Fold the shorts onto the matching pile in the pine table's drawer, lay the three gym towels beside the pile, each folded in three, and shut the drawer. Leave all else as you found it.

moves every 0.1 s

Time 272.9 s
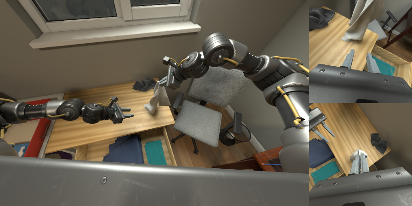C554 R508599355445576535516468594004e605557320 L464638332563566540553500415037e360574292 E503554

R500492483505481497500
R500493483504482497500
R500494486503485498500
R500496490502489498500
R500498495501494499500
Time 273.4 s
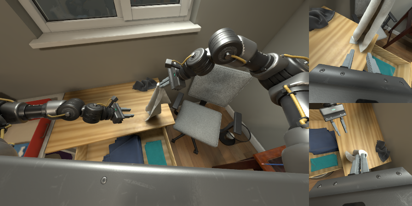C554 R508595347439576522485461591004e607555319 L464638332563566540553500415037e360575292 E503554

hold
R501500500500499500500
R501500500
hold
hold
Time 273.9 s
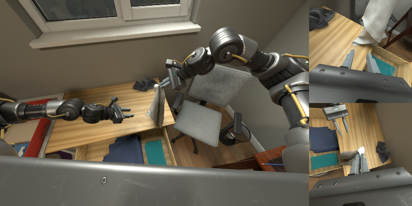C554 R508595347439577521482461590004e608555319 L464638332563566540553500415037e360575292 E503554

hold
hold
hold
hold
hold
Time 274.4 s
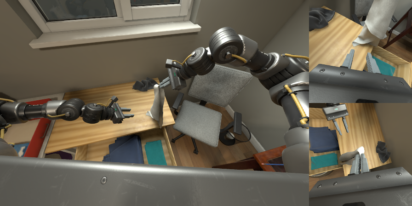C554 R508595347439577521482461590004e608555319 L464638332563566540553500415037e360574292 E503554

hold
hold
hold
hold
hold
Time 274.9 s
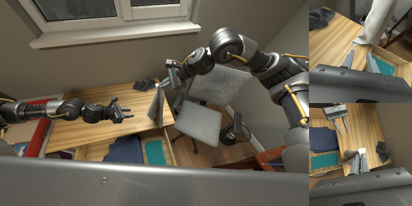C554 R508595347439577521482461590004e608555319 L464638332563566540553500415037e360574292 E503554

hold
hold
hold
hold
hold
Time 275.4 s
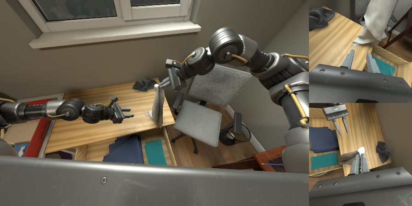C554 R508595347439577521482461590004e608555319 L464638332563566540553500415037e360574292 E503554

hold
hold
hold
hold
hold
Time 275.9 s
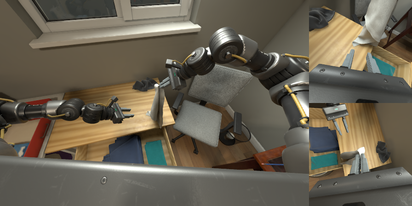C554 R508595347439577521482461590004e608555319 L464638332563566540553500415037e360574292 E503554

hold
hold
hold
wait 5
B496500500
B485500500
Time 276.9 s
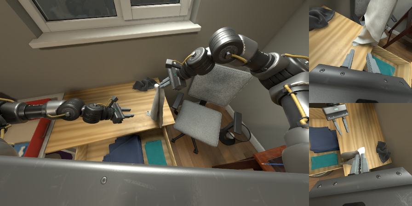C554 R508595346439577521482462591004e608554319 L464638331563566540553500415037e360574292 E503554

B471500500
B459500500
B449500500
B442500500
B440500501
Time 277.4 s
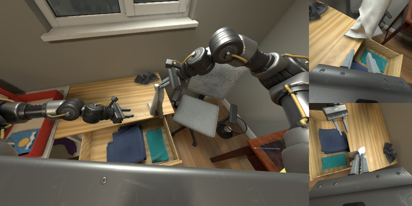C554 R508595347439577521482461590004e608555323 L464638332563566540553500415037e360575296 E503554

B440500501
B446500500
B455500500
B466500500
B480500500
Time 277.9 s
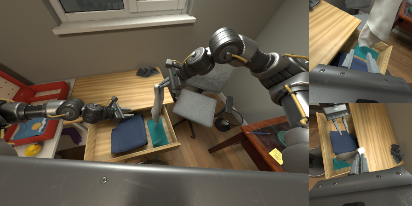C554 R508594347439576521482461590004e608555322 L464637332563566540553501415037e360575295 E503554

hold
hold
hold
hold
hold
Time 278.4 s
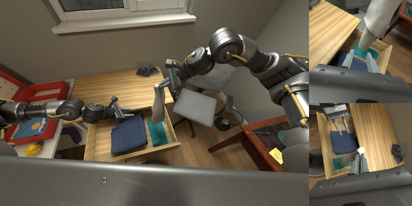C554 R508595346439577521482461591004e608554318 L464638332563566540553500415037e360574291 E503554

hold
hold
R500501501
hold
hold
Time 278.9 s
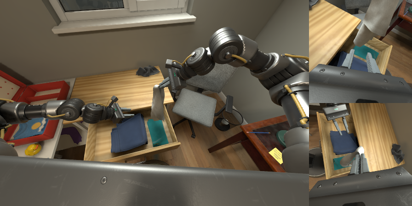C554 R508595346439577521482461591004e608555319 L464638332563566540553500415037e360574292 E503554

hold
hold
hold
hold
hold
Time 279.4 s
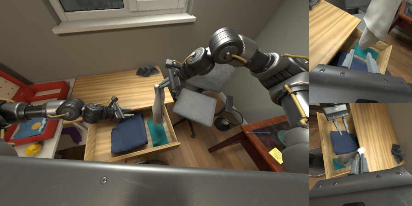C554 R508595346439577521482461590004e608555319 L464638332563566540553500415037e360574292 E503554

hold
hold
hold
hold
hold
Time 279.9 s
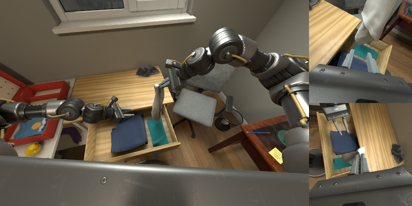C554 R508595346439577521482461590004e608555319 L464638332563566540553500415037e360574292 E503554

hold
hold
hold
hold
hold
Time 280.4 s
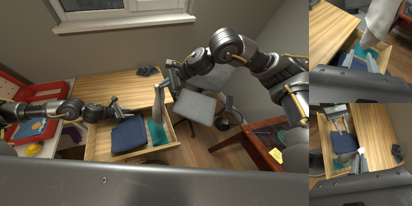C554 R508595346439577521482461590004e608555319 L464638332563566540553500415037e360574292 E503554

hold
hold
hold
hold
hold
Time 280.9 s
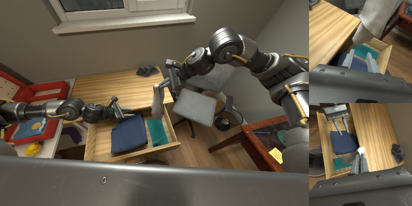C554 R508595346439577521482461590004e608555319 L464638332563566540553500415037e360574292 E503554

hold
hold
hold
hold
hold
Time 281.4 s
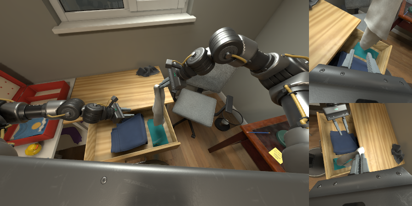C554 R508595346439577521482461590004e608555319 L464638332563566540553500415037e360574292 E503554

hold
hold
hold
hold
hold
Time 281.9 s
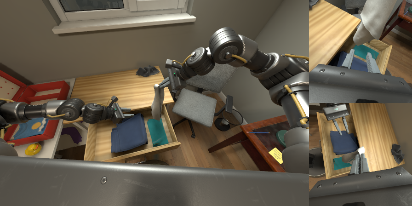C554 R508595346439577521482461590004e608555319 L464638332563566540553500415037e360574292 E503554

hold
hold
hold
hold
hold
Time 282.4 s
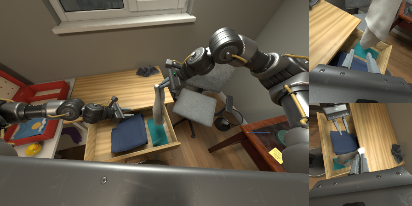C554 R508595346439577521482461590004e608555319 L464638332563566540553500415037e360574292 E503554

hold
hold
hold
hold
hold
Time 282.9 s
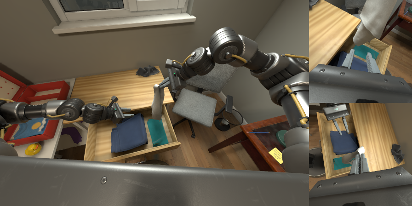C554 R508595346439577521482461590004e608555319 L464638332563566540553500415037e360574292 E503554

hold
hold
hold
hold
hold
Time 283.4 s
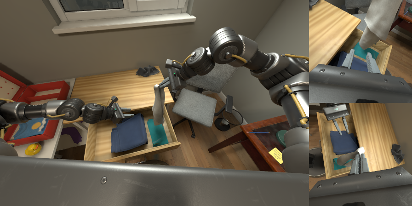C554 R508595346439577521482461590004e608555319 L464638332563566540553500415037e360574292 E503554

hold
hold
hold
hold
hold
